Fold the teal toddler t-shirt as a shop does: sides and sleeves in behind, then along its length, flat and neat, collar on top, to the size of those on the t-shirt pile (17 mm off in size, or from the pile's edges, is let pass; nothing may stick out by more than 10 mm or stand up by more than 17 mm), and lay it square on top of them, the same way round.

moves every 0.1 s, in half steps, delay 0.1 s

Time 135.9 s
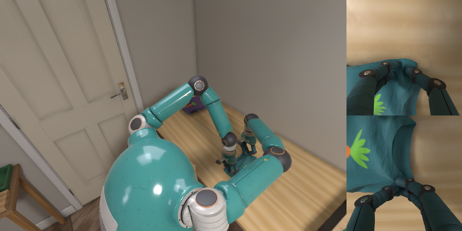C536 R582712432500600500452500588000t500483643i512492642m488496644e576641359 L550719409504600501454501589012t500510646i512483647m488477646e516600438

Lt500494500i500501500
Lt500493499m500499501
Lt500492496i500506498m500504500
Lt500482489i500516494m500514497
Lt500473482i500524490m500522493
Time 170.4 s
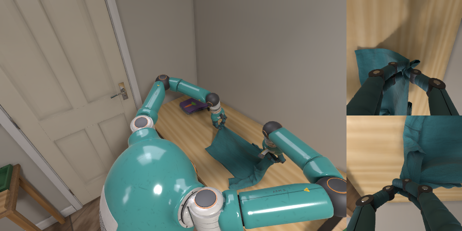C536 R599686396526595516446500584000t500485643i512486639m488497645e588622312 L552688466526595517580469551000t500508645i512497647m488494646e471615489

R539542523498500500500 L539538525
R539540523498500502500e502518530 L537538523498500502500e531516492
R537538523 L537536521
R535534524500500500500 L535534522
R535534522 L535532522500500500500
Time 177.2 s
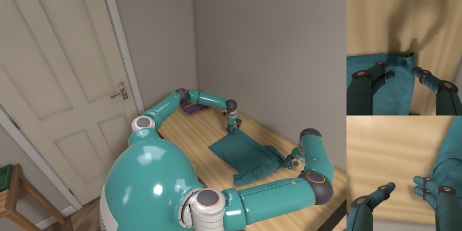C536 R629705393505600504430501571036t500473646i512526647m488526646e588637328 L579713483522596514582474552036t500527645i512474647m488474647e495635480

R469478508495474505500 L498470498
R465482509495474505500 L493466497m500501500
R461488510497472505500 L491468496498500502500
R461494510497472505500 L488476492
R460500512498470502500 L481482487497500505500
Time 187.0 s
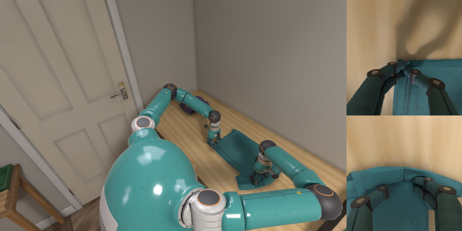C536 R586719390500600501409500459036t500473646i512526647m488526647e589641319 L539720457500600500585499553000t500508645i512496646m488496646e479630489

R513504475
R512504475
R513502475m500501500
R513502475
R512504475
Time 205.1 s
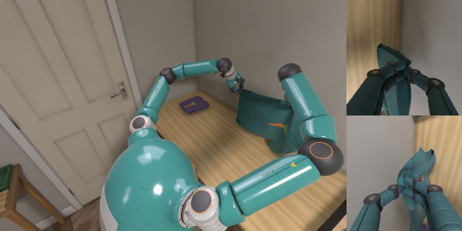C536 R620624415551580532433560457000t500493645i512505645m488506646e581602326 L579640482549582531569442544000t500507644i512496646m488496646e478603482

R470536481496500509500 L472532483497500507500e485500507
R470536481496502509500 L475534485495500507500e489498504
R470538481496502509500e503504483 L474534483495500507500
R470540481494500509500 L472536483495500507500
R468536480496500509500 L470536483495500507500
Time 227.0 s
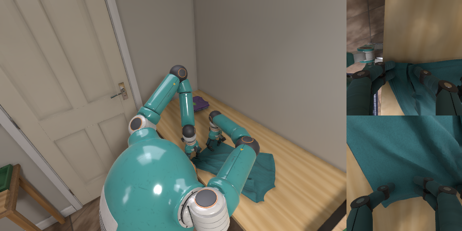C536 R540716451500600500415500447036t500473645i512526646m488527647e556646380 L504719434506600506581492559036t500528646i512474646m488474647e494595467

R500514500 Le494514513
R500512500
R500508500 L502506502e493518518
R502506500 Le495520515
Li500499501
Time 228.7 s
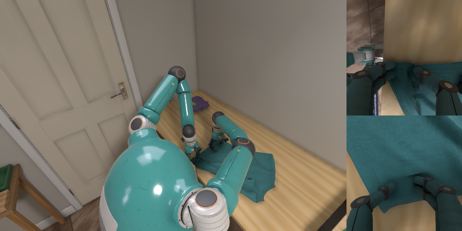C536 R545719454499600500415499447036t500474645i512527647m488527647e554648381 L504719434506600506581492559035t500527645i512474647m488474647e492597470

R520506508 Lm500496501
R520506508t500499501
R520506508
R522506508t500498501i500498500
R522506508
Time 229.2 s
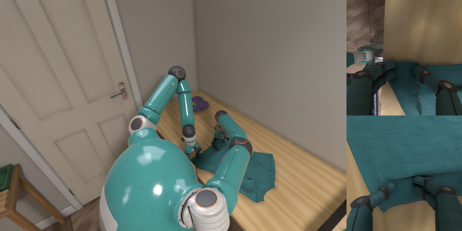C536 R549719456499600500415499447036t500473645i512527647m488526647e552649383 L504719434506600506581492559036t500528646i512474647m488474646e492598470

R520506508
R520506510i500497499
R522506510
R522506510 Li500497501
R522506510i500497500
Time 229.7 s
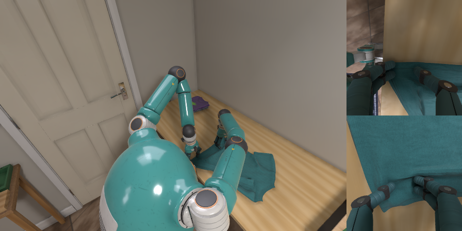C536 R554719458499600500416499447036t500474646i512526646m488526647e547649385 L504719434506600506581492559036t500528646i512474647m488474646e492598470

R522506508
R520506506t500497500
R513506504499500496500i500498500m500496500 Lm500495502
Rt500496501
Rt500497501m500495500
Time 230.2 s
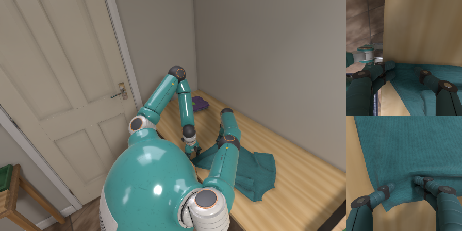C536 R557719460499600500416499446037t500473645i512526647m488528647e541649388 L504719434506600506580492559036t500528646i512474647m488475646e492598470

Rm500494499 Li500496501m500494502
hold
R508502500502500498500t500495500i500500499m500496499 L500502502500500502500t500503499i500492500m500489501
R506490499 L500496502497500505500i500491500m500488501e494494501
R502478498i500501499 L500488502496500509500i500491500m500488501e488484500
R498470498i500502500m500502500 L502480502492500512500i500497500m500492500e484472493
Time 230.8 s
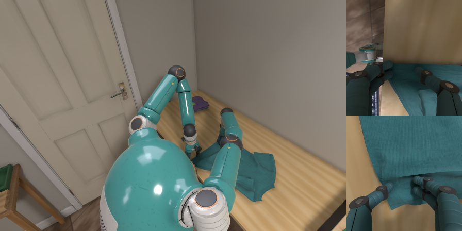C536 R558716459500600500416500446040t500468646i512526646m488525646e545648386 L504718435502600504581496559047t500530645i512467647m488466648e491595470

R496470499t500502500m500503500 L507474503492500510500i500502500m500502499e478470494
R500470498 L513468506495500505500i500504500m500506499e469478508
R503478495500498500500 L516468511497500505500i500504500e461488522
R509482492500494500500 L520466519e456496527
R516484487498492502500t500501500 L525468522m500502500e457504529
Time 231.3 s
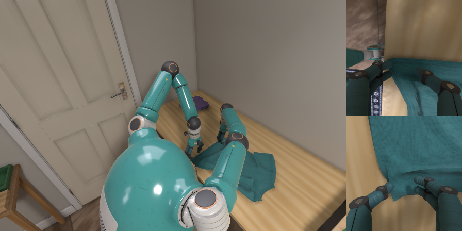C536 R558710459501600500416501445040t500470646i512527646m488527646e548644385 L507710436496600499581504559045t500531645i512469647m488469647e484591471

R526484479500492502500 L527474525e461512530
R533486471500492500500e545484471 L530480531502502500500e465522531
R544486465500492500500 L537482536502504498500e470528532
R551488459498492500500 L540484537e474534532
R554490455498492500500 L542486539e479534529
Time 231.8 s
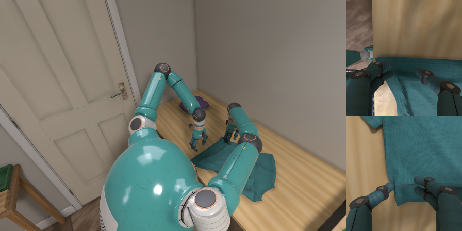C536 R568705450500600500421500438040t500471646i512527646m488527646e561640376 L516703446497600499582503558044t500531645i512470647m488470647e472597481

R554494455500492500500 L544488540502502500500e490536522
R556494454500492500500 L548490539e501528514
R555498457500490502500 L550496535502502498500e511516504
R552498461500490502500 L551500533e522510496
R552502463498492500500 L553502532e529510492
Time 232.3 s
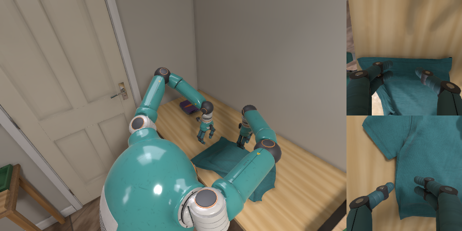C536 R583703438500600501427500432040t500471646i512527646m488527646e572639365 L530701456498600500583502556044t500531645i512470647m488470647e473603484

R552504463498492498500 L554502534500500500500
R552506463500490500500 L554504534
R552508463500490500500 L555506532
R550508466500492500500 L550506529
R547510468500492500500 L548506527
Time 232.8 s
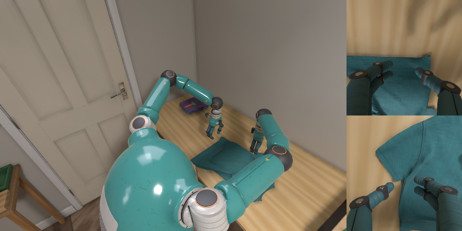C536 R596705430500600500432500426040t500471646i512527646m488527646e577640359 L543702464498600500583502556044t500531645i512470647m488470647e480607483

R542512474500492500500 L543508524
R537512479500494500500 L537510521
R531512482500494500500 L532510518
R526512485500494498500 L527510513
R520516490500494498500 L522512510
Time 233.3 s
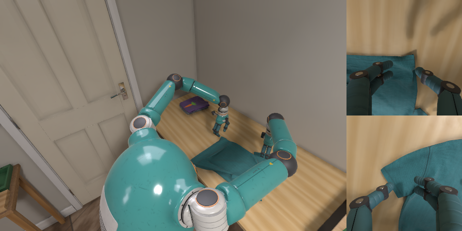C536 R607708423500600500438500422040t500471646i512527646m488527646e579642354 L553705470498600500583502556044t500531645i512470647m488470647e487612481

R515520493500496500500 L518520507
R511522496500496500500 L513526504
R510522498 L511524502
R506518497 L507518503
L504508499
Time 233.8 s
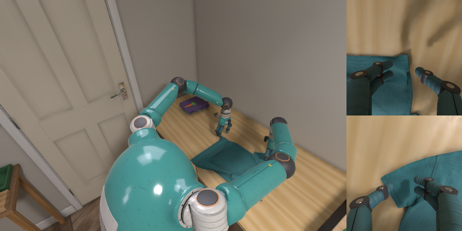C536 R610714422500600500440500420040t500471646i512527646m488527646e578645355 L557710472498600500583502556044t500531645i512470647m488470647e492617479

R500502500
L500500500
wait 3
L498500500
hold
L500500502
hold
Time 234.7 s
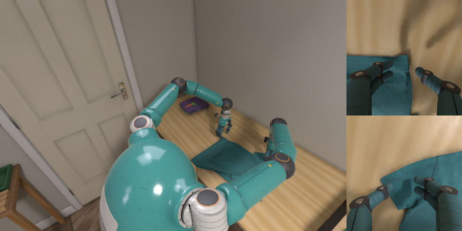C536 R611714421500600500440500420040t500471646i512527646m488527646e578646355 L558711472498600500583501556044t500531645i512470647m488470647e492618479

hold
R500502500 L500508500500498500500t500497501i500505500m500504500
R500504500 L498514500500496500500t500496501m500505500
R500506500 L498516502500496502500t500496500i500505500m500505500
R500506500 L498516502500496500500t500494500i500505500m500505500e507504497
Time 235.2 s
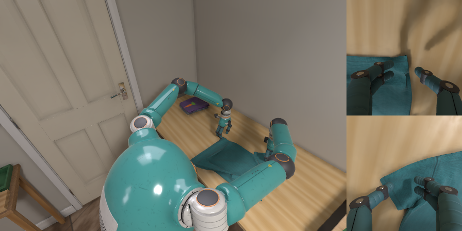C536 R611715421500600500440500420040t500471646i512527646m488527646e578646355 L558712472498600500582501558039t500529646i512473647m488472647e493618479

R500508500 L498518502500496500500t500496499i500502499m500502499
R500508500 L498516502500496500500t500487496i500510497m500509497
R498508500 L498514500t500496499i500504499m500503499
R498508500 L500510500t500489497i500509498m500509498
R500508500 L500510500t500501501i500499501m500499501
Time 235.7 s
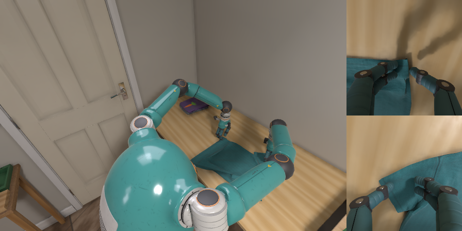C536 R610717422500600500440500420040t500471646i512527646m488527646e578647355 L557717472498600500580502560020t500518644i512481645m488480645e494620479

R502508500 L500512500t500505502i500497502m500498502
R500508500 L502512500i500495502m500496502
R500510500 L502510500
R500510500 L500510500
R500508500 L500510500m500499500
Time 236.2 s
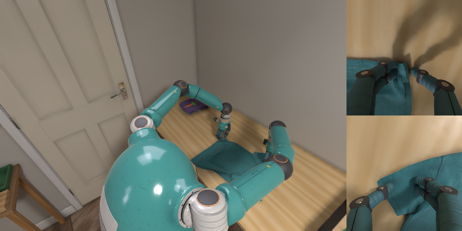C536 R610719422500600500440500420039t500471646i512527646m488527646e577648356 L557719472498600500580502560026t500522645i512479647m488479646e495622479

Ri500501501m500501501 L500508500
Lm500498501
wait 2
Ri500502501
Rt500505500i500496501m500496501 Lt500495500i500505500m500503501
Rm500496500
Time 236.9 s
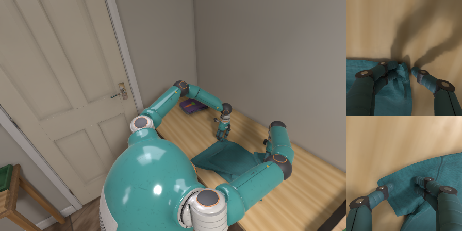C536 R610719422500600500440500420039t500471646i512527646m488527646e577649356 L557720472498600500580502560026t500522645i512479647m488480646e495623479

Rt500505500i500495500m500495500 Lt500495500i500505500m500503501
Rt500505500i500494500m500495500 Lt500495500i500505500m500504501
Rt500505500i500494500m500495500 Lt500495500i500505500
Rt500505500i500495500m500495500 Lt500495500i500505500m500504501
Rt500505500i500495500m500495500 Lt500495500i500506500m500504501
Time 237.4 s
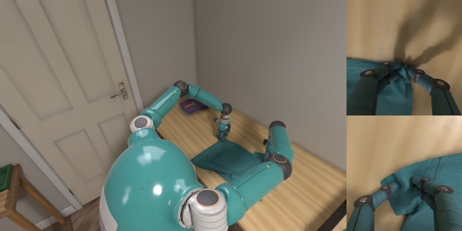C536 R610719421500600500440500420026t500478646i512521647m488521646e577649356 L557720472498600500580502560012t500515646i512486647m488484646e495623479

Rt500505500i500495500m500496500 Lt500495500i500506500m500504501
Rt500505500i500495500m500496500 Lt500495500i500506500m500504501
Rt500505500i500495500m500496500 Lt500495500i500506500m500504501
Rt500505500i500495500m500496500 Lt500495500i500506500m500504501
Rt500505500i500496500m500496500 Lt500494499i500507499m500499500
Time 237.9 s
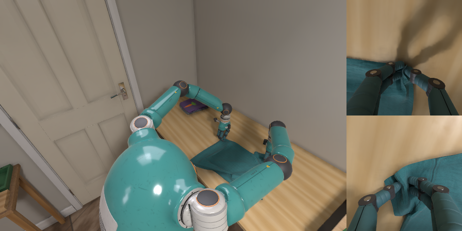C536 R610719422500600500440500420013t500485645i512515646m488516646e577649356 L557720472498600500580502560001t500509646i512492648m488489646e495623479

Rt500505500i500496500m500496500 Lt500493499i500507499m500499500
Rt500505500i500496500m500496500 Lt500493497i500507497m500505499
Rt500505500i500496500m500496500 Lt500482490i500516492m500514495
Rt500504500i500496500m500496500 Lt500472482i500525486m500522490
Rt500505500i500496500m500496500 Lt500470479i500527484m500523488
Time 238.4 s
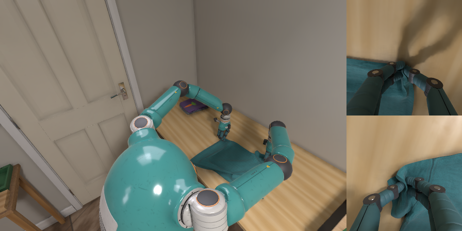C536 R610719422500600500440501420001t500492645i512510646m488510646e577649356 L557720472498600500580502560000t500506646i512494648m488492646e495622479

Rt500503500i500495500m500496500
Rt500500499i500495500m500496500 Lt500471480i500526485m500521489
Ri500494500m500495500
Rt500500499i500499499m500494499
R502510500m500494500
Rt500501500m500494500
Rt500505498i500496498m500496498
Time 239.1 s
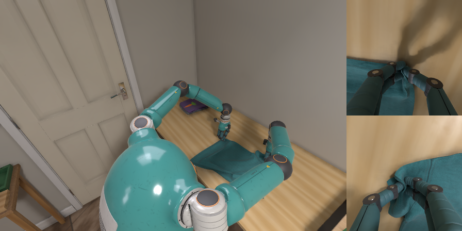C536 R610719422500600500440500420000t500490646i512507647m488506647e577648356 L557720472498600500580502560000t500505645i512495647m488493645e495623479

Rt500517492i500486495m500488494
Rt500527484i500479489m500480488
Rt500529481i500477488m500477487
hold
hold
Rt500528482
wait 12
R501504496 L498504502
R502498491498502500500 L498500502
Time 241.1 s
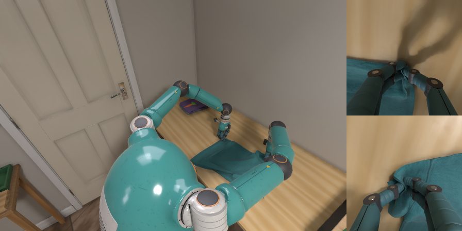C536 R610719422500600500440501420000t500492645i512505646m488505646e577649356 L557720472498600500580502560000t500505645i512495647m488493645e495623479

R504492489498506500500 L498494502
R502486487500506500500e511484484 L498490500
R500480488500506500500 L498486498
R499478486500508500500 L497486496
R497480486502510500500 L495486497500500498500
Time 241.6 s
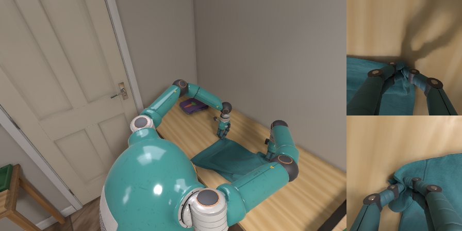C536 R611715419500600500436500423000t500492645i512505646m488505646e580646352 L557717472498600500580502560000t500505645i512495647m488493645e494621479

R497478484504510497500 L495486497502500498500
R493478485505510495500 L493486497503500495500
R491478485505510495500 L493486493503500495500
R491478485503510495500 L491486494503500495500
R491480485503508495500 L491488496503500495500
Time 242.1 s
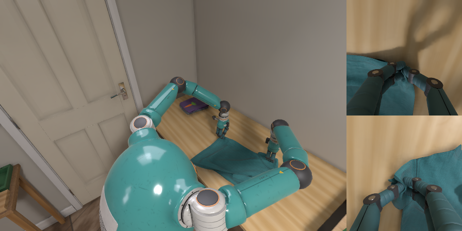C536 R609709414505600503429506430000t500492645i512505646m488505646e584642343 L555713471501600502580498560000t500505645i512495647m488493645e491617480

R488482488504508497500 L491490496501500496500
R488484488504508497500 L493492495502500498500
R490488490502506498500 L493492495502498498500
R493492493502504498500 L495494497502500498500
hold
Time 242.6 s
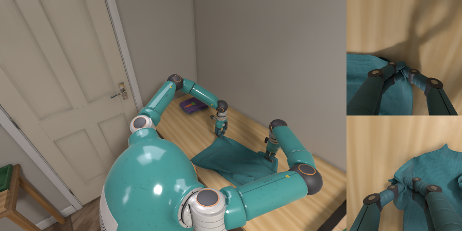C536 R607705411508600505425510435000t500492645i512505646m488505646e586638336 L553711470505600504579494561000t500505645i512495647m488493645e488613481

R498498500
hold
hold
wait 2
R497498496502502498500 L495498497502500498500
R493496493502504498500 L493496495503500495500
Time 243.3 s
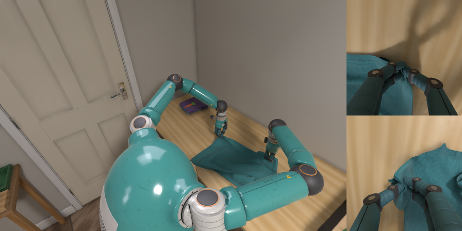C536 R606704411509599506424511435000t500492645i512505646m488505646e587638335 L553711470505600505580493560000t500505645i512495647m488493645e488613481

R488494492504506497500e503488485 L491492494505500495500
R486494491503506495500 L489492494505498495500
R484494489505506495500 L486492492505498493500
R484494489505506495500 L484492491505500493500
R481494487505508495500 L484492491507502493500
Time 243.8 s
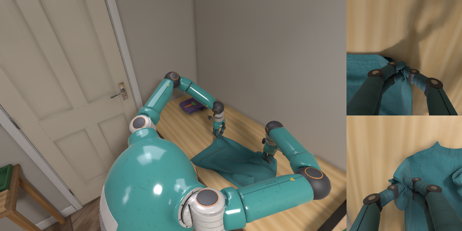C536 R603702409514599509422516440000t500492645i512505646m488505646e588636331 L550708468511599509579486560000t500505645i512495647m488493645e485609481

R481494485507508493500 L484494491508500490500
R479498486507508493500 L486496489508500490500e485492505
R479498486507508493500 L484498489508500490500e483502509
R479500486507508493500 L484502491508500490500e487500507
R479502486506510491500 L484504489508500490500
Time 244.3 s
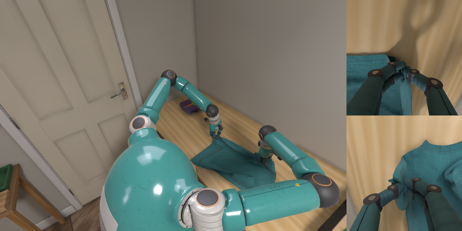C536 R597701405522597514419526448000t500492645i512505646m488505646e589634324 L546707465520597517577474558000t500505645i512495647m488493645e480607482

R479508486504510491500 L484506489508500490500
R479510486504508489500 L484508489508500488500e488508511
R479514486506508489500 L484512491508500488500e490518512
R479516488506510489500e501502494 L486512491508500488500e492522512
R479518488504510491500 L486512491508500488500
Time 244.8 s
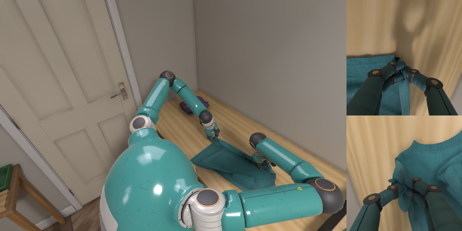C536 R591704401534593517418538458000t500492645i512505646m488505646e589635320 L541710462530592525573461555000t500505645i512495647m488493645e478610485

R479516488506508491500 L488510490508500488500
R481518485506508489500 L486512491508500490500
R481516487504508489500 L488512490508500490500
R482516489504506489500 L488512492508500490500
R482516489504506489500 L488512492506500491500
